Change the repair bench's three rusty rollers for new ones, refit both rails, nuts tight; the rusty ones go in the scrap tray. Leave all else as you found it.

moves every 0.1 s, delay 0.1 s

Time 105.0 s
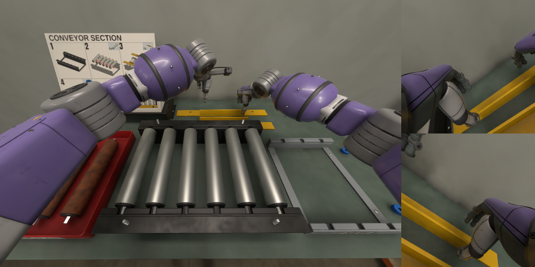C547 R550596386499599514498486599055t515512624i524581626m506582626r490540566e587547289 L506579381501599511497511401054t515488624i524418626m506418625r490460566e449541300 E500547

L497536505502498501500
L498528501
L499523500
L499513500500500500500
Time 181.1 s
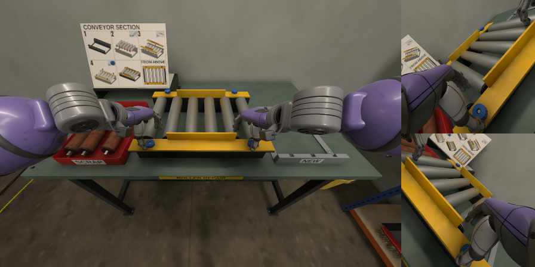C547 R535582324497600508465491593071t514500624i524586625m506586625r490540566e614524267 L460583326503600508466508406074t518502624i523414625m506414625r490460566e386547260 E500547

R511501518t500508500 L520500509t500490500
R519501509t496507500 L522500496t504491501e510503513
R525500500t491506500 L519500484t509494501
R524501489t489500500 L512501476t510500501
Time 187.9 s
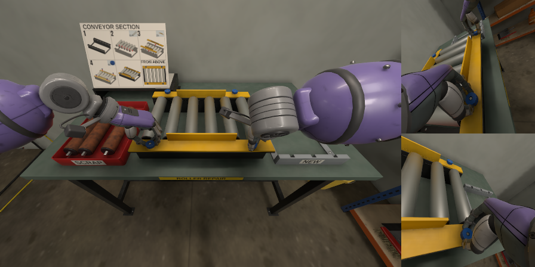C548 R542584317499600500562500578019t511529623i524562625m507564625r490542556e600521281 L459584317500600500408500461015t510467622i524434625m506441623r490457555e384538257 E500547

R501499498500528499500e476484515 L502499494500520500500i497519493m500504498e503498507
R501499498500528500500t510524492i498489496m499487494e476480513 L501499494500512500500t505482495i498524492m500507498e503500505
R501498498500527500500t512525491e477481510 Lt506483495
R500498498500527500500e479480508 L501499493499503500500
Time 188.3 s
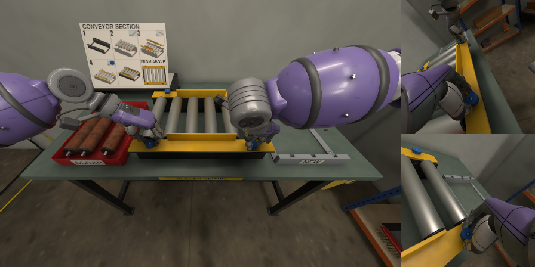C548 R542584317500600501585500552018t509529623i524561625m507564625r490543555e591516287 L459584318500600501402501481012t509466622i523434625m505444623r490457555e386539261 E500547

R500498498500527500500e478482507 Lt507485495i496518494m501504498
R500498498499524500500t514525491e482485505 L500500493t508486496i496514496m500504498
R501498497500519500500 Lt507490498i497512497m500502499
R500498497500511500500t517524491m499485493 Lt506493498i498511497m500501499
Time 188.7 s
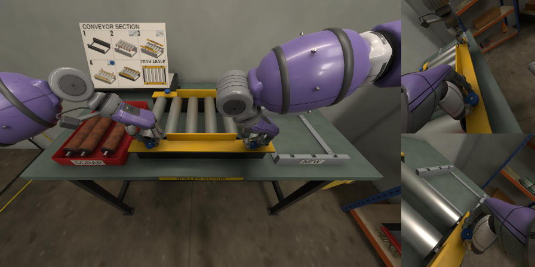C548 R542584317500600500599500515018t508529623i525561625m507564625r490543555e582508290 L459584318501600500402501482012t510467622i524435626m505445624r490457555e386539261 E500547

Ri496488496m499488495 Lt506495499i498511497m501500499
Lt506498500i498509498m501499500
Rt517525491i496487495 Lt506498500
R500499500t513519494i498489496m500492496 Lt504498500i499507498
Rt504507499i500496499m500497499 Lt501499500i500503500
Rt499500500i501500500m500501500 Lt499500500i501500500m500500499
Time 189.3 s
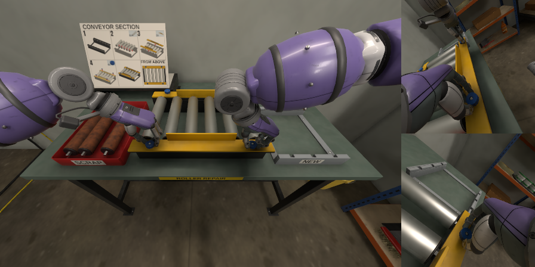C547 R542584316500600500600500509019t510529623i524563625m506562624r490543555e581509291 L459584318500600500402500482014t510468623i524434626m505444624r490457555e386539261 E500547

Rt500499500i500502500m500501500 Lt500501500i500499500m500499500
Rt501499500i500502500m500502500 L501500493500501500500t500502500i500499500m500498500
Rt502498500i500503500m500502500 Lt501503500i499498499m500497500
Rt502495500i500506500m500506500r500499502 Lt501506500i499496499m501492500r500501502
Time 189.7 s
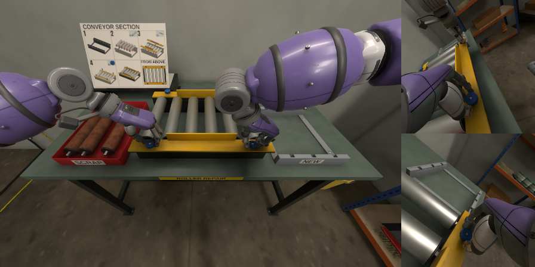C547 R542584317500600500600500509023t508527623i525565625m506565625r490543555e581509291 L459584317500600500402500482018t509469623i525431627m504442624r490457555e386539261 E500547

Rt504492500i499509500m500510500r500499505 Lt503511501i499492498m501483500r500501505
Rt504494500m500508500r500499506 Lt504509501i500495499m502484500r500501505
Rt504497500r500499505 Li500498500m502488500r500501505
R500499500t502499501m500501501r500499505 L500499501t503502501m501498501r500501505
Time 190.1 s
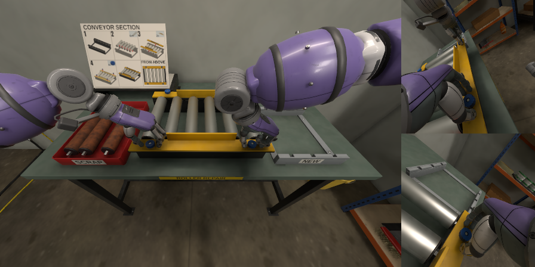C547 R542583317500600500600500509039t513519624i524573625m506574625r490542561e581509292 L459584316500600500401500483040t513479624i524425625m506424625r490458560e386539261 E500547

R500491500r500498504e500490497 L500492501m500503501r500501504
R500481500r500499503e498479494 L499481500r500501503
R504467498t501500500e502471488 L496466498
R508455495r500500501e510470482 L491455496
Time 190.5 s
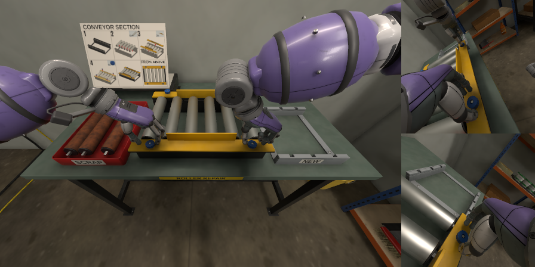C547 R542578317500600500600500509041t514519624i524574625m506575626r490540565e581505290 L459578316500600500401500483041t515481624i524425626m506425625r490459565e386538261 E500547

R517450491e519473476 L484451491
R523452489 L478452488
R520464490 L480463490
R512478493 L487477494
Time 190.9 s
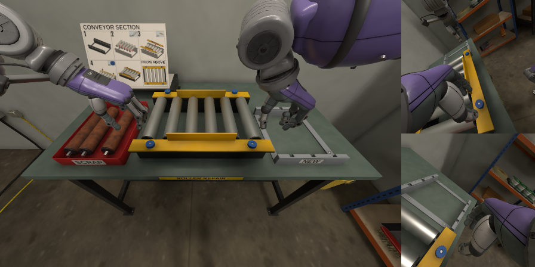C547 R549558313500600500600500509040t515519624i524574625m506575626r490540566e588493281 L452558313500600501401501483041t515481625i524425626m506426626r490460566e383531258 E500547

R506490498 L494490498
R502497500 L498497500
hold
hold
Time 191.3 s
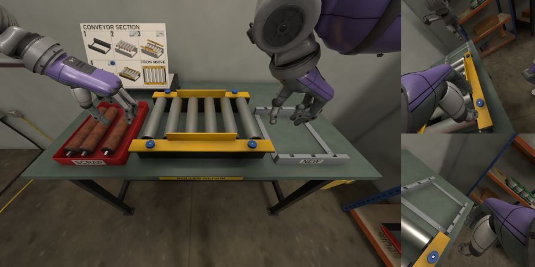C547 R552554312500600500600500509040t515519624i524574625m506575626r490540566e591491277 L449554311500600500401500483041t515481625i524425626m506426626r490460566e382529256 E500547

hold
R500500500
hold
hold
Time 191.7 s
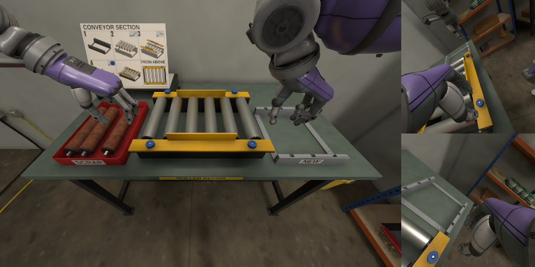C547 R552554312500600500600500509040t515519624i524574625m506575626r490540566e591491277 L449554311500600500401500483041t515481625i524425626m506426626r490460566e382529256 E500547

hold
hold
hold
hold
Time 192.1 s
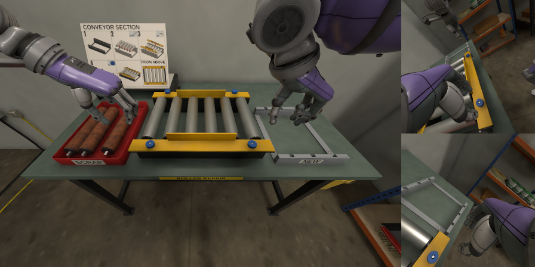C547 R552554312500600500600500509040t515519624i524574625m506575626r490540566e591491277 L449554311500600500401500483041t515481625i524425626m506426626r490460566e382529256 E500547

done
